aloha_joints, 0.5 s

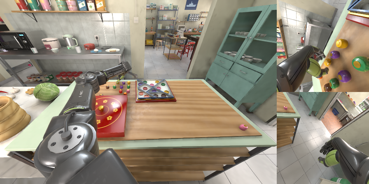R joints 103 105 -59 127 -88 96 -146, 289 -445 229, 0 0 -100, 97 -25 0, 15, tips 15 32 125, 21 62 125, 4 62 125, -12 62 122, -27 64 109. L joints 80 68 -82 57 40 -74 31, 468 720 46, -40 41 -82, -71 -70 0, 37, tips 15 -21 124, 24 -73 125, 6 -73 125, -10 -40 66, -21 -39 60. Torso joints 314. Base. Head 46 37. Camera 81 62 477, 56 57 -60, 71 -70 0
[1.403, 1.179, -1.440, 1.003, 0.690, -1.292, 0.544, 0.38, 0.015, -0.021, 0.124, 0.024, -0.073, 0.125, 0.006, -0.073, 0.125, -0.010, -0.040, 0.066, -0.021, -0.039, 0.060, 1.794, 1.840, -1.036, 2.208, -1.541, 1.683, -2.544, 0.16, 0.015, 0.032, 0.125, 0.021, 0.062, 0.125, 0.004, 0.062, 0.125, -0.012, 0.062, 0.122, -0.027, 0.064, 0.109, 0.314, 0.000, 0.000, 0.000, 0.795, 0.649]

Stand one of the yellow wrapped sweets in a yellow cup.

[1.371, 1.167, -1.445, 0.991, 0.683, -1.270, 0.569, 0.25, 0.015, -0.027, 0.124, 0.024, -0.068, 0.125, 0.006, -0.067, 0.125, -0.010, -0.040, 0.065, -0.021, -0.039, 0.059, 1.794, 1.840, -1.036, 2.208, -1.541, 1.683, -2.544, 0.15, 0.015, 0.032, 0.125, 0.021, 0.062, 0.125, 0.004, 0.061, 0.126, -0.013, 0.062, 0.122, -0.027, 0.064, 0.110, 0.314, 0.000, 0.000, 0.000, 0.796, 0.649]
